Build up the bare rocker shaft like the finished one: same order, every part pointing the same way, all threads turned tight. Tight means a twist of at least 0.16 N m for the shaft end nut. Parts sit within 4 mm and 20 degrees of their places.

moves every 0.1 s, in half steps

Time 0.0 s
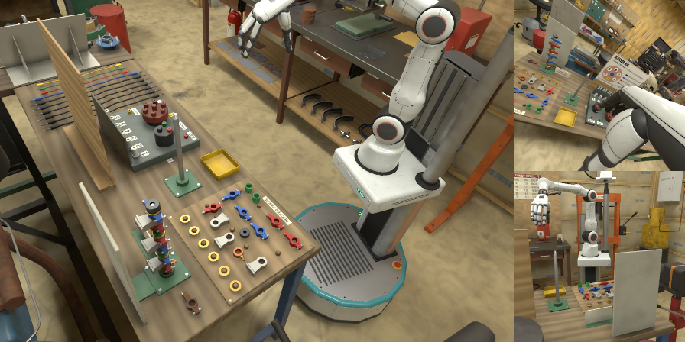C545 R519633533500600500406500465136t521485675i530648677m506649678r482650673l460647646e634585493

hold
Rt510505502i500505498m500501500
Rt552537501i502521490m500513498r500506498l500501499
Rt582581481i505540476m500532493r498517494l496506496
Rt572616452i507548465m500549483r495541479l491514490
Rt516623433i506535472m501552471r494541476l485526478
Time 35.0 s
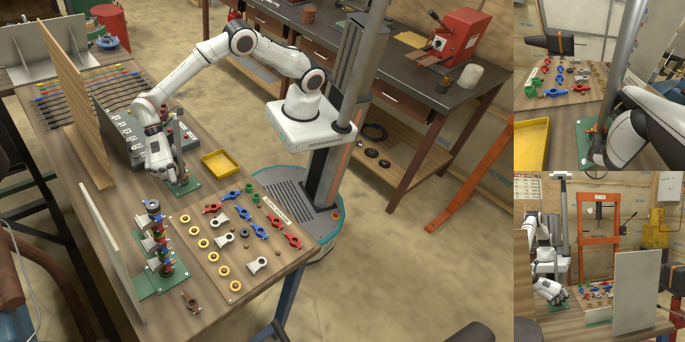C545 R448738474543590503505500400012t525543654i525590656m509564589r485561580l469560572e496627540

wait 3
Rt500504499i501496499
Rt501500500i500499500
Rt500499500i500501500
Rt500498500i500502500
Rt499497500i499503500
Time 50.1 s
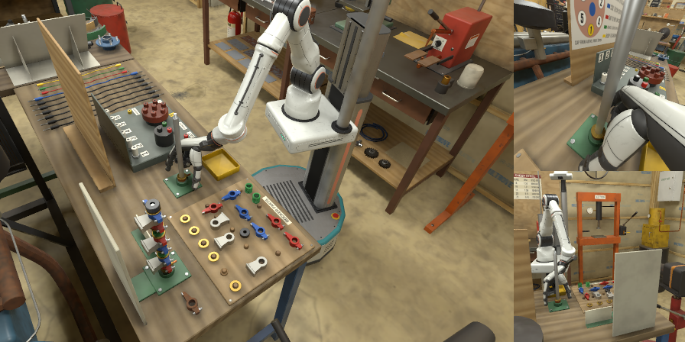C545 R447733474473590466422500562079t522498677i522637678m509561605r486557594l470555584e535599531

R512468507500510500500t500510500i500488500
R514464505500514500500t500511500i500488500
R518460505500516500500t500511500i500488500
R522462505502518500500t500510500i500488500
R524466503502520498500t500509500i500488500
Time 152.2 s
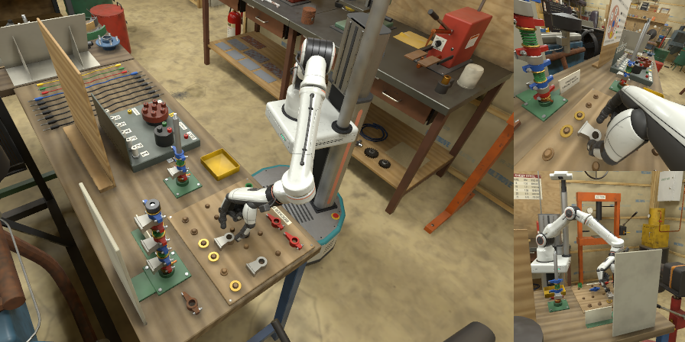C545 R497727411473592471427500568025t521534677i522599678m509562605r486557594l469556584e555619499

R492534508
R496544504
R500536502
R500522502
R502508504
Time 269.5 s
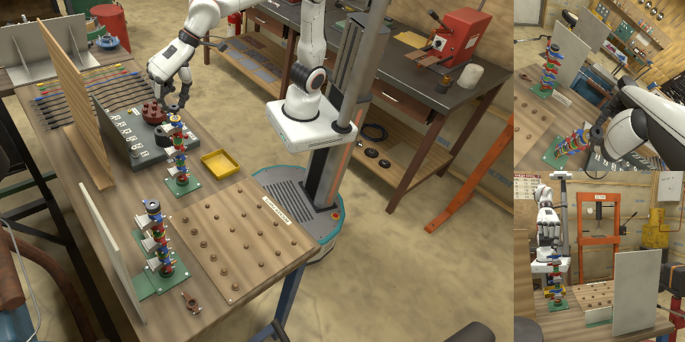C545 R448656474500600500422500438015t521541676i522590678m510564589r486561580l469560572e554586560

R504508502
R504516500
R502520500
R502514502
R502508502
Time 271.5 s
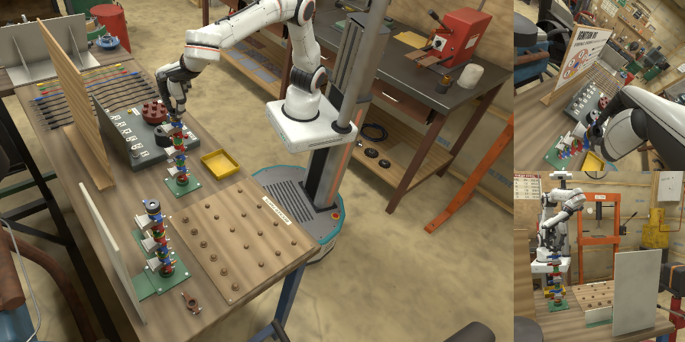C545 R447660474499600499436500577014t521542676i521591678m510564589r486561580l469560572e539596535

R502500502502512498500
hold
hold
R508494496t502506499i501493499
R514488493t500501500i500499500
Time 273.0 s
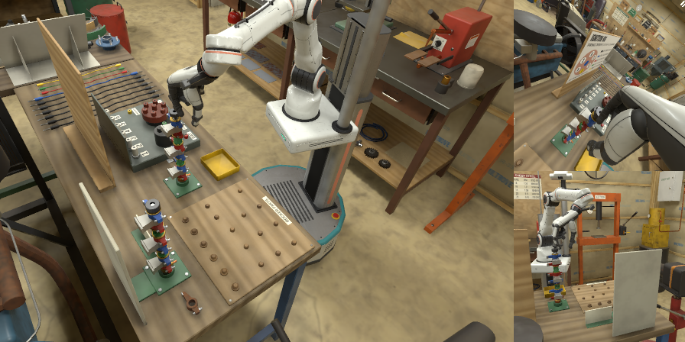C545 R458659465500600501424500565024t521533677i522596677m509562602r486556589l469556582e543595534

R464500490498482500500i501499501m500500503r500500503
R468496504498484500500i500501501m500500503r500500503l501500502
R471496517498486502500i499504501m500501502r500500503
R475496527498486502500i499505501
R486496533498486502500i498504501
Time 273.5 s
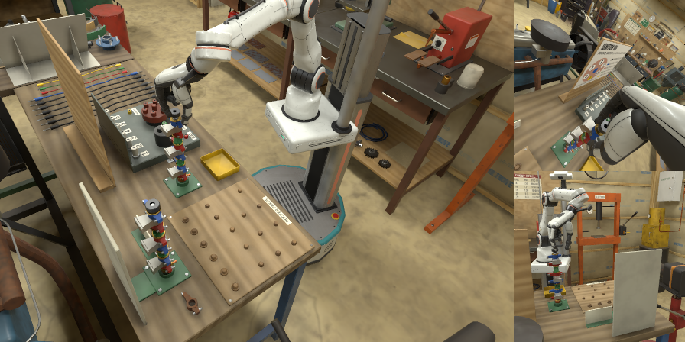C545 R450659466500600501417500555024t521533677i523595677m509562605r486557593l470556585e542595536

R494496538498488502500i498505501
R506498540498488500500i498505500
R518498539500488500500
R527498529500490500500i499499499
R533498520500490500500
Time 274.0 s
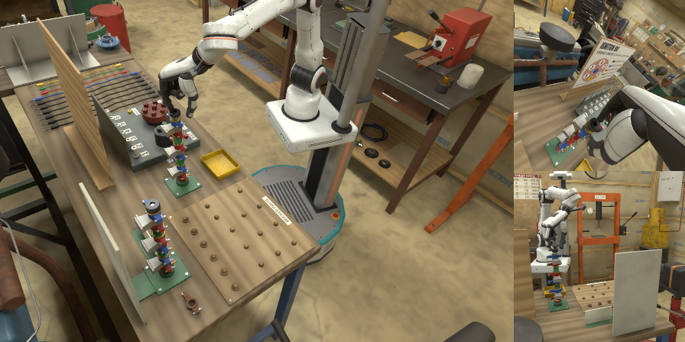C545 R453659475500600500410500544028t521533677i521604678m509562605r486557593l470556585e548590546

R536498508500488500500i499496500
R536498498500488500500i500494500
R533498486500488500500i501492499
R527498475500486500500i502489499
R514498467498486500500i502487498
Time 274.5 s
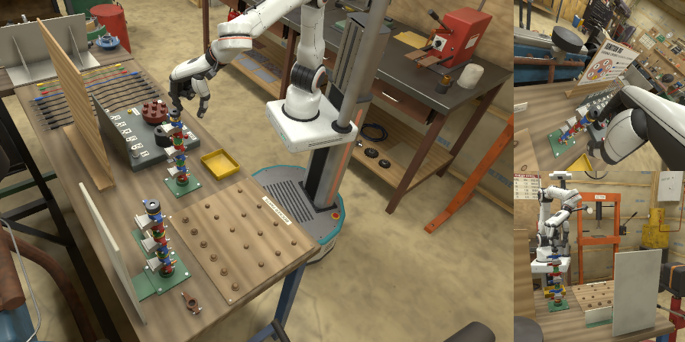C545 R461659475500600501407500536028t521533677i520603678m509562605r486557593l470556585e553588551

R500500460498484500500i502488499
R482500459500480500500i502494499
R475500477500484498500i501500500
R470498495498486500500i500504501
R468496504498486500500i499506501
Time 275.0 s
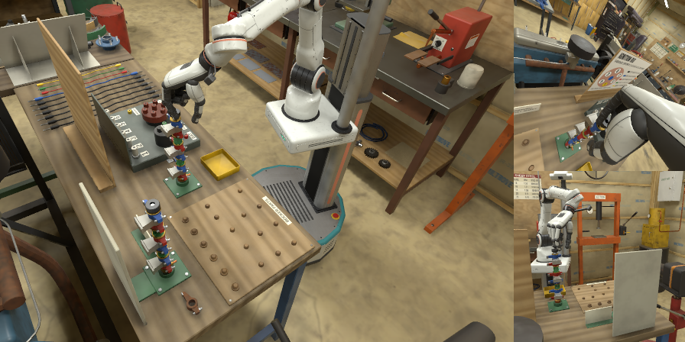C545 R456659467500600501403500523023t521534677i523594677m509562605r486557593l470556585e550589548

R469496515498486502500i499506501
R471498525498488502500i498506501
R480498535498488502500i498507501
R490498538500490500500
R497498528500494500500
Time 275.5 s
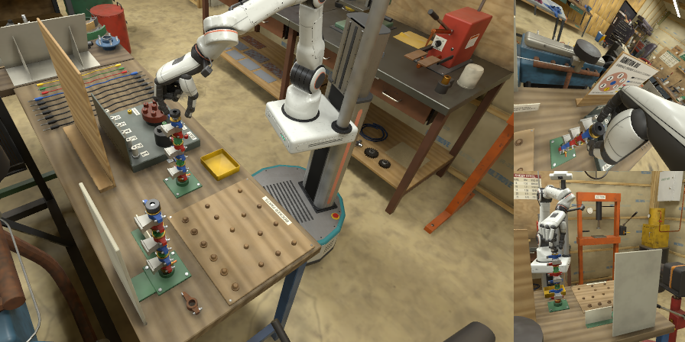C545 R450659473500600500401500512027t521534677i521603679m509562605r486557593l470556585e551588552

hold
Ri500498500
Ri500497500
R502496504
R507498516500496500500i500498499
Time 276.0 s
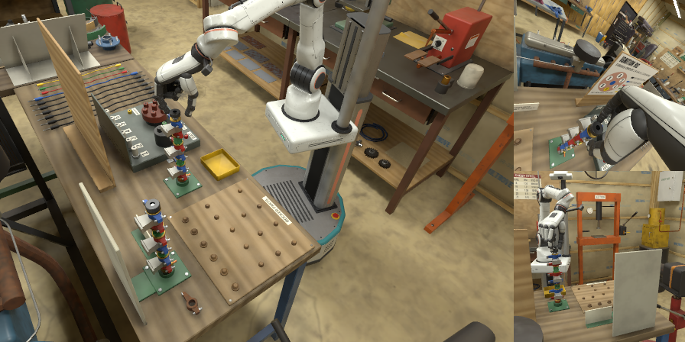C545 R450659474500600500401500511027t521533677i521602679m509562605r486557593l470556585e552587553

R515498529500490500500i500497499
R525498529498488500500
R533498524498488500500i501495499
R538498510500488500500i501494499
R538498498500486500500i501491499
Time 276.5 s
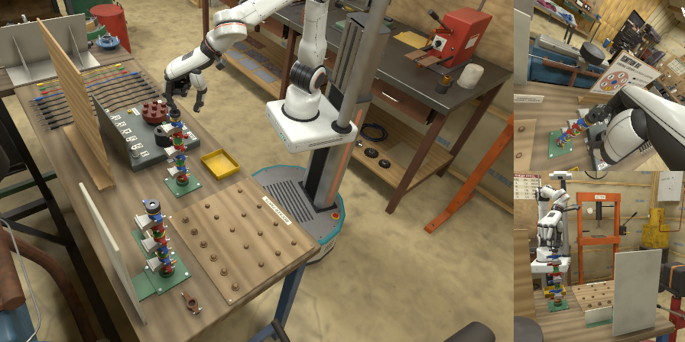C545 R457659480500600500400500500029t521533677i519606678m509562605r486557593l470556585e558586561

R533498486500486500500i502489499
R525498475500486500500
R514498465498484498500i503490499
R504498454498482498500i503491499
R488500463500482500500
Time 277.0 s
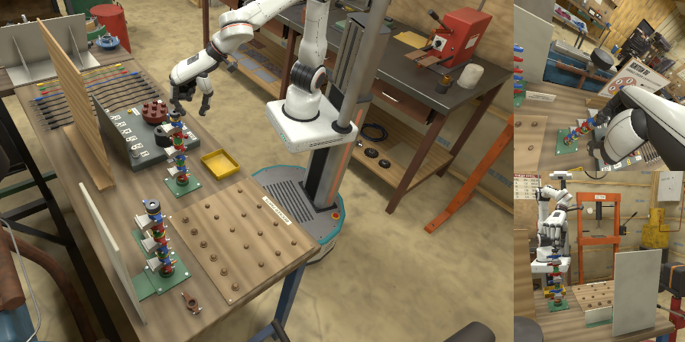C545 R461659473500600501401500489023t521533677i523593677m509562605r486557593l470556585e559585561

R479502479500484500500i500502500
R470498493498486500500i499505501
R466498500498488500500i498506501
R467498512498488502500i498506501
R469498523498488502500i498506501
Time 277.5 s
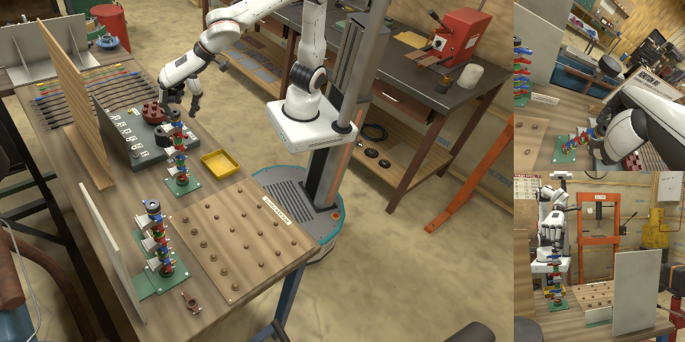C545 R453660471500600501403500476025t521534677i522598678m509562606r486557593l470556585e556586558

R478498535498488500500i498505500
R488498539498488500500
R500498538500488500500
R512498537500490502500
R523500531500490500500i500497500
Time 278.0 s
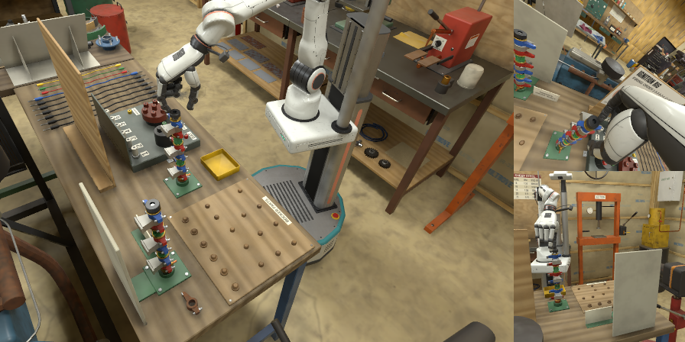C545 R451660480500600500406500466028t521534677i520604678m509562606r486557593l470556585e559585563

R529498523500488500500i500496500
R533500512500488500500i501493500
R536500500500488500500i502491499
R533498486500486498500i502489499
R527500471500484498500i503489499
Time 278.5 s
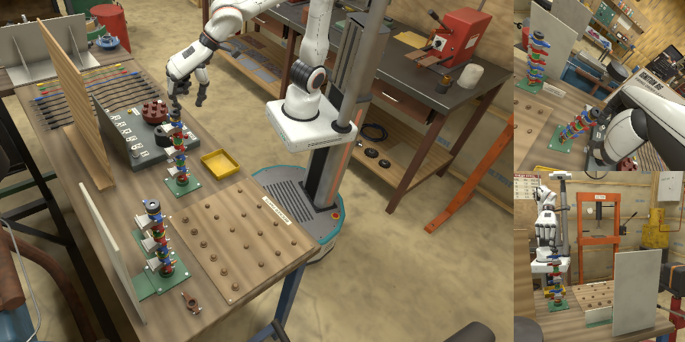C545 R457660484499600501409499458026t521533677i520599678m509562605r486557593l470556585e565585568

R518500459498484498500i502495499
R502500462500484500500i501502500
R487500471500486498500i500504500
R477500479498486498500i499505501
R467498482498486500500i499507501
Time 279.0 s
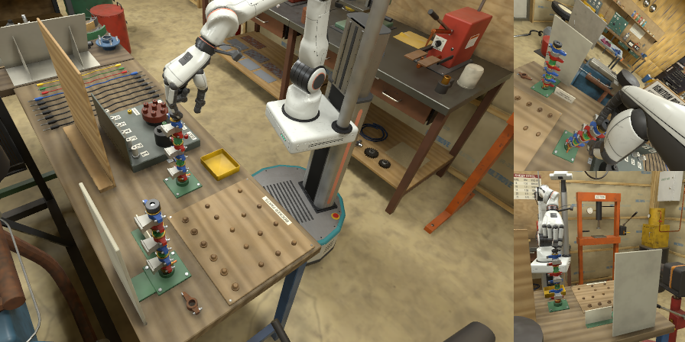C545 R458660474500600501416500446023t521534677i523594677m509562605r486557593l470556585e560585564

R461498488498488500500i498506501
R458498502498488500500i498506501
R459500516498490502500
R473504515498494502500i500501500
R490506506i500499500
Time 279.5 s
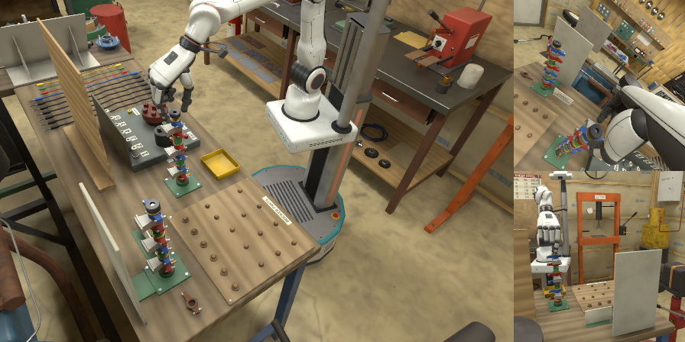C545 R448660474500600500422500438026t521534677i521601678m509562605r486557593l470556585e554586560

R500504500500500500500
hold
hold
R506492506
R511488513
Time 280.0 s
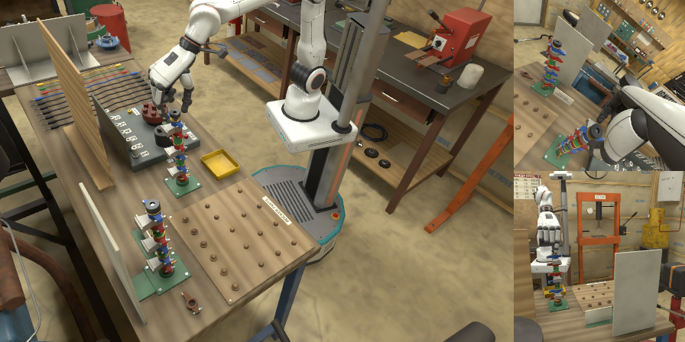C545 R448660475500600500422500437026t521533677i521600678m509562605r486557593l470556585e554586560

R507488524
R500494534
R504498536
R512500535
R523500529i500496499
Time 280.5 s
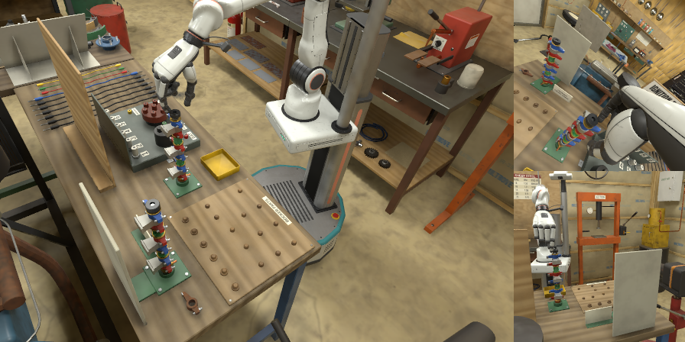C545 R450660483500600500422500438028t521533677i521604679m509562605r486557593l470556585e558585564

R531500522i501495499
R538500508i501493499
R540498496i502492499
R537500482i502493499
R532500468
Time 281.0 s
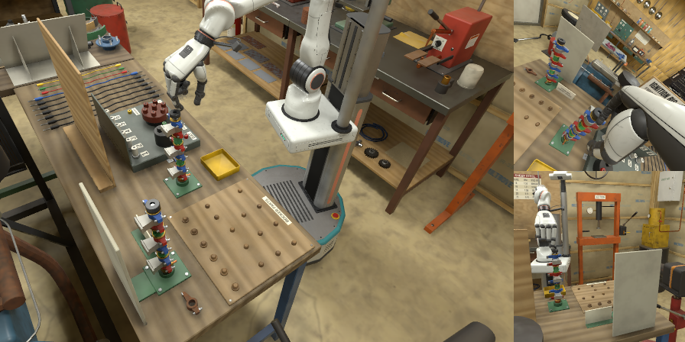C545 R458660483500600500421500439023t521533677i522593677m509562605r486557593l470556585e564585568

R516498463
R502498464i500504501
R490500467i500506502
R479500473i499508502
R471500483i498511502
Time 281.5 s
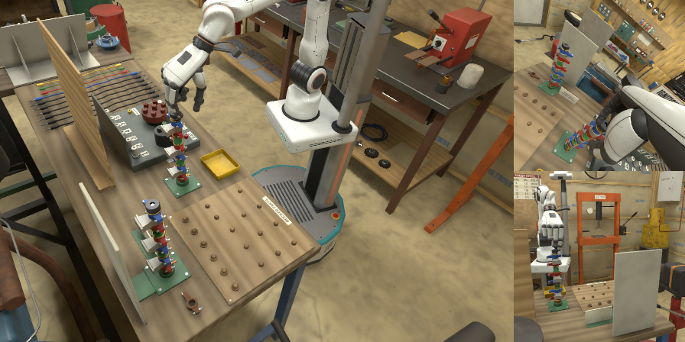C545 R458660475500600500422500437023t521534677i523594678m509562605r486557593l470556585e560585564

R464500494i498509501
R464500506i498509501
R469498519i498505500
R479498527i499501500
R489498529i500497500
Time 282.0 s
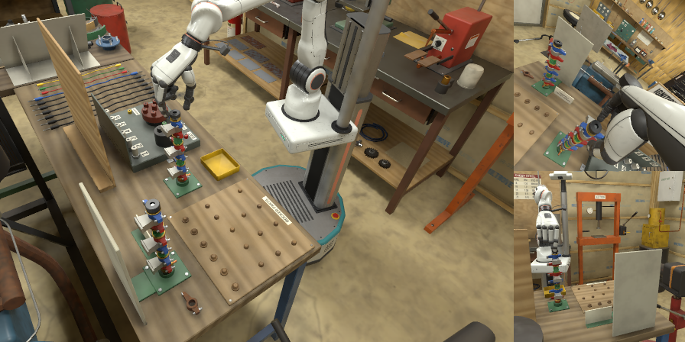C545 R449660478500600500422500437028t521533677i521604679m509562605r486557593l470556585e556586561

R500498534i500496500
R512498533
R523498529i500496499
R531500522i501494499
R538500510i501492499
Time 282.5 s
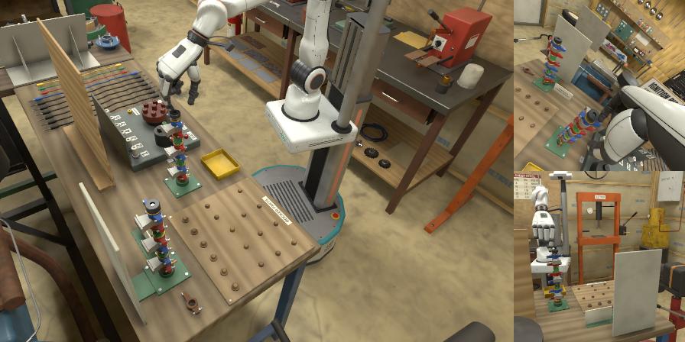C545 R453660485499600500422499438028t521533677i520604679m509562605r486557593l470556585e561585566

R538498496i502491499
R535500480i502492499
R532500468i502495499
R518500463i501502500
R504498464i500504501
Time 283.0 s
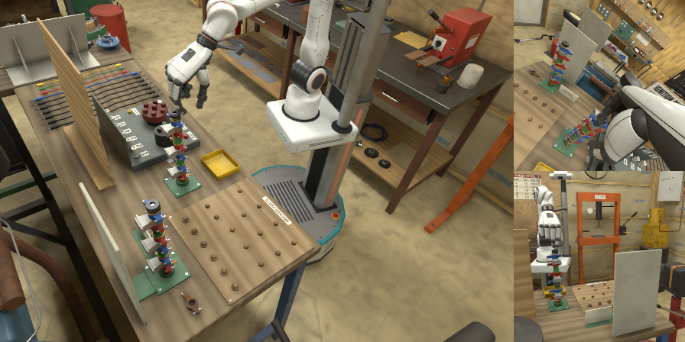C545 R460660479500600500422500438022t521533677i523593677m509562605r486557593l470556585e564585567

R489500469i500506501
R479500475i499507501
R469500482i498510502
R464498492i498510502
R466498506i498509502
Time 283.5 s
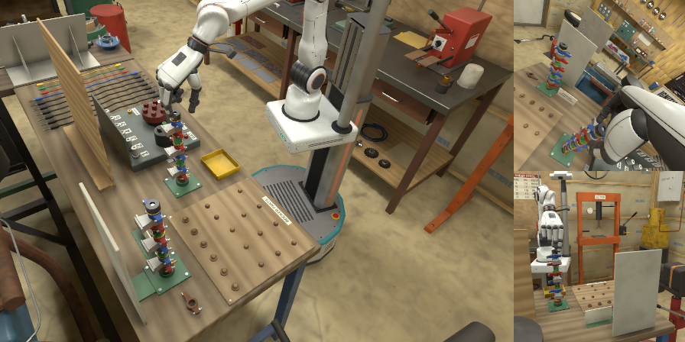C545 R454660474500600500422501437026t521534677i522599678m509562605r486557593l470556585e557586562

R469500519i498505500
R479498527i499500500
R488498531i500497499
R500498536
R512498535
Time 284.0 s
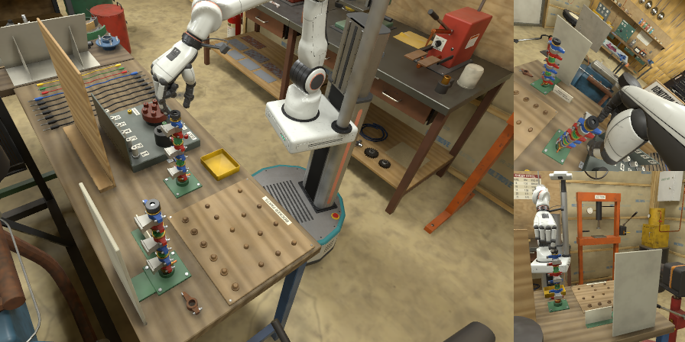C545 R449660481500600500422500437028t521533677i521604678m509562605r486557593l470556585e557586563

R523498529i500496500
R533498524i501493500
R541498516i501493499
R546500506i502490499
R547500486i503489499
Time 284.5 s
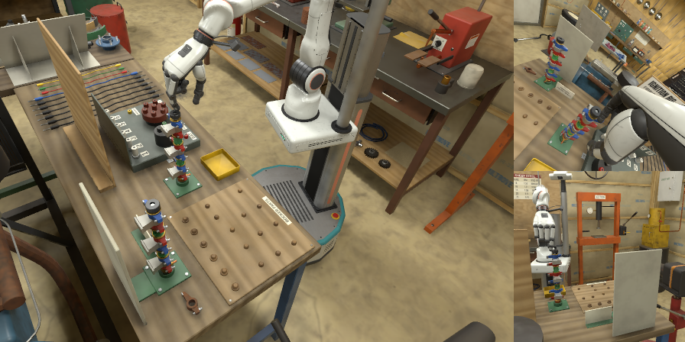C545 R456660486499600500421499438028t521533677i520603678m509562605r486557593l470556585e565585568

R540500466i502493499
R518498459i500501500
R502500458i499503500
R486500459
R474498465i499502500
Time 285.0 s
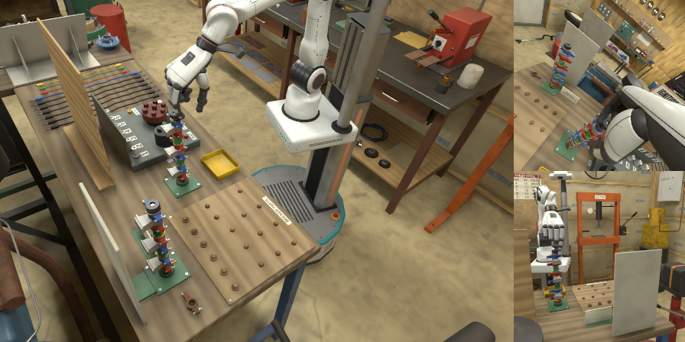C545 R459660474500600501422500438025t521533677i522598678m509562605r486557593l470556585e562585565

R463498478
R458498492
R458498508
R463500518
R477502517
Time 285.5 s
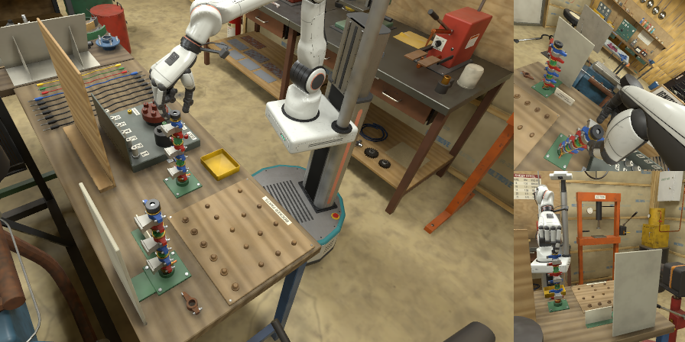C545 R449660474501600500422501437026t521533677i521599678m509562606r486557593l470556585e554586560

R490506506
hold
hold
hold
hold
hold
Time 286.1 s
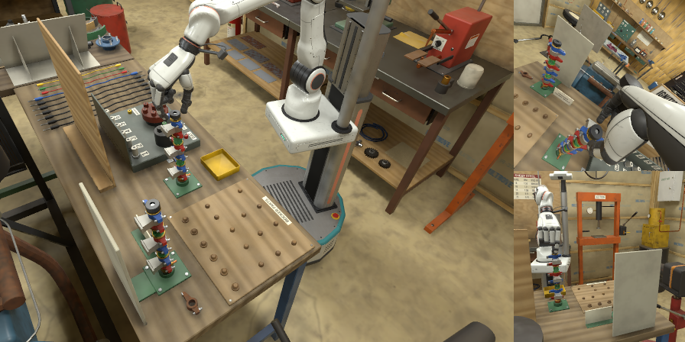C545 R448661474500600500422500437026t521533677i521599678m509562606r486557593l470556585e553586560

Rt501507500i500496500
hold
Ri500496500
Rt500505500i500496500
Rt500500499i500496500
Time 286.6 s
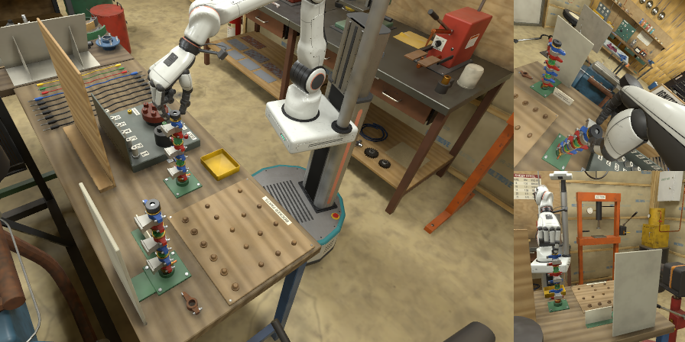C545 R448661474500600500422500438017t522540677i522595678m509562605r486557593l470556585e553586560

Ri500496500
Ri500495500
Ri500495500
Rt500499500i500495500
Rt500502500i500496499
Rt501512497i502488496m500500497r500501497l500500497
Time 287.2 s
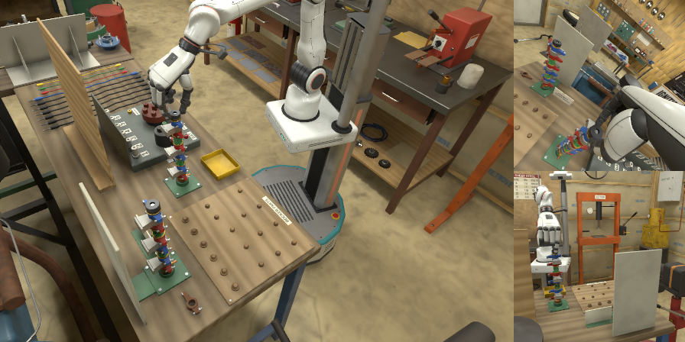C545 R448661474500600500422500438016t522539676i522589678m509562605r486557593l470556585e553586560

Rt502520495i503480493m500499495r500500496l500500496
Rt502523494i504478492r500500496l501500496
Rm500500495r500500496l501501496
R502498502500510500500i503478493m500500495r500500496l501501496
R502498502500528500500r500501496
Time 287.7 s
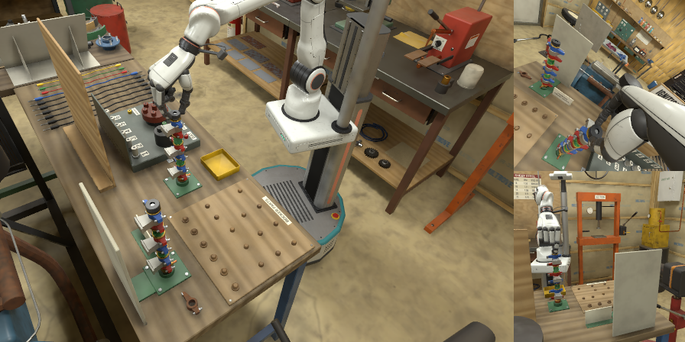C545 R448662474500600500421500438012t522541676i523588678m509562599r486557588l470556580e553586559

R504498502500542500500m500500496r500501496l500501497
R502498502500552500500m500500496r499501496l500501497
R502498504500556500500
R502498504502564500500t508521494m500500496r499501497l500501497
R502498504502574500500
